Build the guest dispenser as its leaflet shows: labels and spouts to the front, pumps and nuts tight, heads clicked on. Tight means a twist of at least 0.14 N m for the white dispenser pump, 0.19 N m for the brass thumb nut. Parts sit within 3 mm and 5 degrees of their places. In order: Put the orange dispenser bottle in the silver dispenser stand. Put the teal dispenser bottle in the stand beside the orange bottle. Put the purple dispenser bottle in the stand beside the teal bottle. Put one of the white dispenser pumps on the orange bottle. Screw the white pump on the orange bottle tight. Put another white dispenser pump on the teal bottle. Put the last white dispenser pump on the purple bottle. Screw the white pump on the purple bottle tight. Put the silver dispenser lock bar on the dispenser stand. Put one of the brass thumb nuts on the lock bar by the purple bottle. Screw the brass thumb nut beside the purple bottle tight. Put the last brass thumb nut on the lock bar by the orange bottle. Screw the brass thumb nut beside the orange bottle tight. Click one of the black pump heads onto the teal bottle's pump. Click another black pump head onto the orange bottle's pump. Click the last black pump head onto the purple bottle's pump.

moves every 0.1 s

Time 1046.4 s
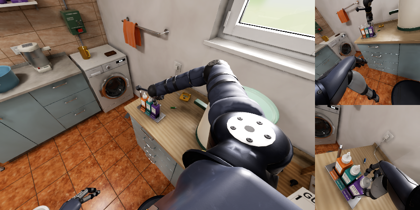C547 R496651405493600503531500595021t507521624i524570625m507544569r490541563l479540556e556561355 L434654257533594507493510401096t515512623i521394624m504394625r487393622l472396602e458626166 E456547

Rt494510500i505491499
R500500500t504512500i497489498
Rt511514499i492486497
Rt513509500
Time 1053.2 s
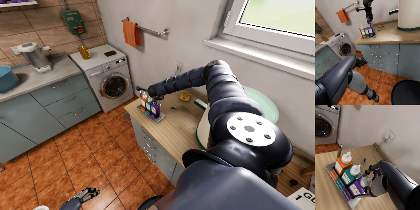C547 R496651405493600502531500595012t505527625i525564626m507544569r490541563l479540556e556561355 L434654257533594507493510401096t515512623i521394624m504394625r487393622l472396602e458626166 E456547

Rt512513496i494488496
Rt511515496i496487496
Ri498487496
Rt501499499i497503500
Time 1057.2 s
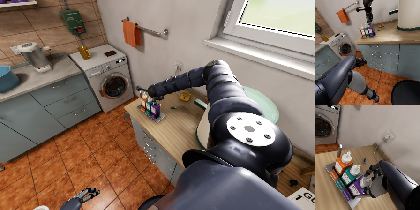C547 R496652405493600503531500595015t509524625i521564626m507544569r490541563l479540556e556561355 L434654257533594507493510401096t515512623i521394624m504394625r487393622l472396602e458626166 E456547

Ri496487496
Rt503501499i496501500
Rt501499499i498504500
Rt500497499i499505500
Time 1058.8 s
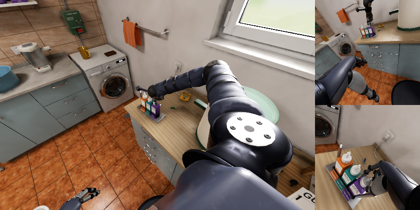C547 R496652405493600502531500595009t502529625i528561626m507544569r490541563l479540556e556561355 L434654257533594507493510401096t515512623i521394624m504394625r487393622l472396602e458626166 E456547

Rt513511497i492490495
Rt513512496i493489495
Rt513513496i494488496
Rt511515496i495488496
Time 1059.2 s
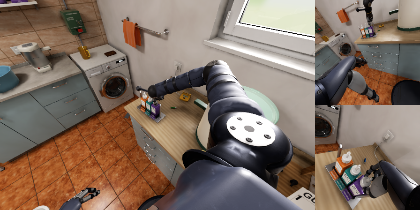C547 R496652405493600503531500595015t510524625i520565625m507544569r490541563l479540556e556561355 L434654257533594507493510401096t515512623i521394624m504394625r487393622l472396602e458626166 E456547

Rt509516496
Rt503500499i497502500
Rt501497499i499505500
Rt499497499i501505500
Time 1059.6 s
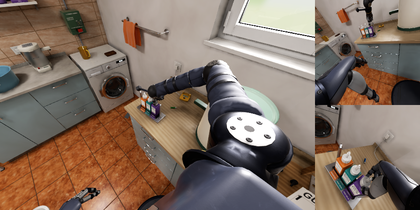C547 R496652405493600503531500595018t515523624i515567625m507544569r490541563l479540556e556561355 L434654257533594507493510401096t515512623i521394624m504394625r487393622l472396602e457626166 E456547

Rt493498500i506502500
R500500500t487502500i513498500
Rt483507500i515493500
Rt488509500i512491500
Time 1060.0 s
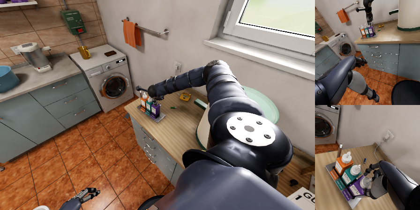C547 R496652405493600503531500595020t505521624i525569625m507544569r490541563l479540556e556561355 L434654257533594507493510401096t515512623i521394624m504394625r487393622l472396602e458626166 E456547

Rt496510500i503491499
Rt506513500i496489498
Rt511514499i492487496
Rt512509500i493490497
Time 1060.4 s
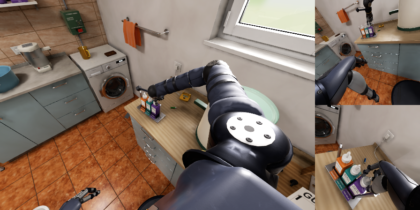C547 R496652405493600502531500595005t499532624i531560625m507544569r490541563l479540556e556561355 L434654257533594507493510401096t515512623i521394624m504394625r487393622l472396602e458626166 E456547

hold
Rt512508499i493490497
Rt513509498i493490496
Rt513510497i492490495
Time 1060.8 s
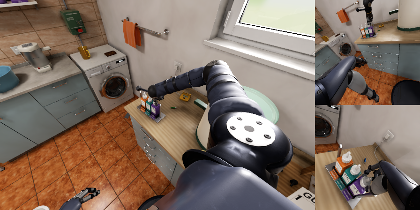C547 R496652405493600502531500595010t503529625i527562626m507544569r490541563l479540556e556561355 L434654257533594507493510401096t515512623i521394624m504394625r487393622l472396602e457626166 E456547

Rt514511496i493489495
Rt513513496i493489496
Rt512514496i495488496
Ri496488496
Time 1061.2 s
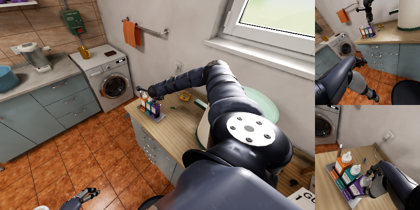C547 R496652405493600502531500595015t511524625i519565625m507544569r490541563l479540556e556561355 L434654257533594507493510401096t515512623i521394624m504394625r487393622l472396602e458626166 E456547

Rt503501499i497502500
Rt501498499i498505500
Rt500496499i499505500
Rt496497500i503503500
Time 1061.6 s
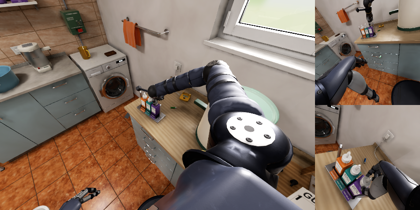C547 R496652405493600503531500595020t515522624i515570625m507544569r490541563l479540556e556561355 L434654257533594507493510401096t515512623i521394624m504394625r487393622l472396602e458626166 E456547

R500500500t489500500i510500500
Rt484506500i516495500
Rt485509500i515492500
Rt493510500i508491500
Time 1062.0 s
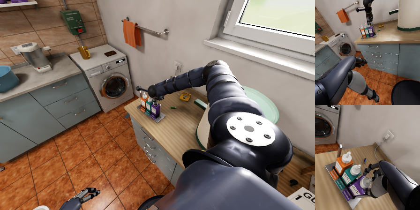C547 R496652405493600502531500595016t499525624i531566625m507544569r490541563l479540556e556561355 L434654257533594507493510401096t515512623i521394624m504394625r487393622l472396602e458626166 E456547

Rt502511500i498489499
Rt510514499i493487497
Rt511513499i492487496
Rt512508500i493490497
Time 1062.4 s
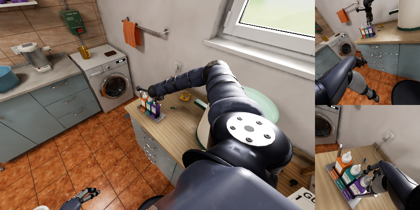C547 R496652405493600502531500595005t499532624i531560625m507544569r490541563l479540556e556561355 L434654257533594507493510401096t515512623i521394624m504394625r487393622l472396602e458626166 E456547

Rt513507499i493490496
Rt513508499i492490496
Rt513510497i492490495
Rt513511497i492490495
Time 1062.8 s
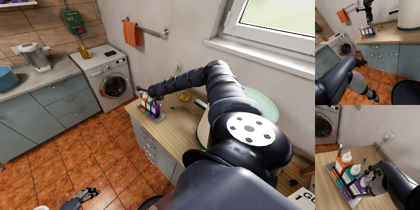C547 R496652405493600502531500595010t503528625i527562626m507544569r490541563l479540556e556561355 L434654257533594507493510401096t515512623i521394624m504394625r487393622l472396602e457626166 E456547

Rt513512496i493489495
Rt512514496i494488496
Rt511515496
hold
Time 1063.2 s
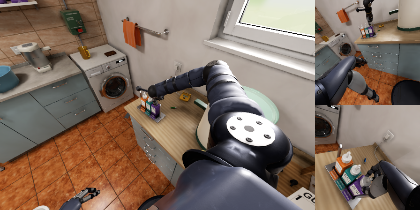C547 R496652405493600503531500595016t514524625i516565625m507544569r490541563l479540556e556561355 L434654257533594507493510401096t515512623i521394624m504394625r487393622l472396602e457626166 E456547

Rt502499499i499503500
Rt500496499i499506500
Rt498497499i501505500
Rt492499500i507502500
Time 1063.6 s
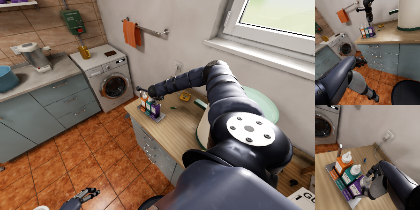C547 R496652405493600503531500595021t515521624i516570625m507544569r490541563l479540556e556561355 L434654257533594507493510401096t515512623i521394624m504394625r487393622l472396602e458626166 E456547

R500500500t485503500i513497500
Rt483508500i515493500
Rt489509500i511491500
Rt498510500i502490499
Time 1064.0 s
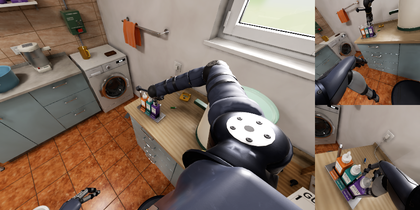C547 R496652405493600502531500595013t497527624i532564626m507544569r490541563l479540556e556561355 L434654257533594507493510401096t515512623i521394624m504394625r487393622l472396602e457626166 E456547

Rt507513500i495488498
Rt511514499i492486496
Rt512509500i493490497
Rt512508499
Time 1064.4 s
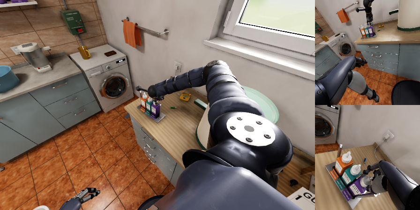C547 R496652405493600502531500595005t499532624i531559625m507544569r490541563l479540556e556561355 L434654257533594507493510401096t515512623i521394624m504394625r487393622l472396602e458626166 E456547

Rt513508499i493490496
Rt513509498i492490496
Rt513510497i491490495
Rt514512496i492490495
